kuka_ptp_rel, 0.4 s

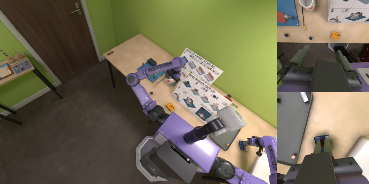R joints 109 80 60 99 -62 -87 16, 487 -449 40, 10 4 -99, 44 -90 0, 12. L joints 154 75 60 117 -4 -145 86, 369 330 310, 0 0 -100, -26 -97 0, 94. Torso joints 665. Base. Camera -278 152 1145, 40 31 -86, 67 -74 5

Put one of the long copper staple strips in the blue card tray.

R: PTP_REL {A1 -0.15, A2 0.63, A3 -0.31, A4 0.44, A5 -0.56, A6 0.50, A7 -0.31}
R: GRIP(9.0)
L: PTP_REL {A1 -0.06, A2 -0.03, A3 0.01, A4 -0.04, A5 -0.05, A6 0.04, A7 -0.06}
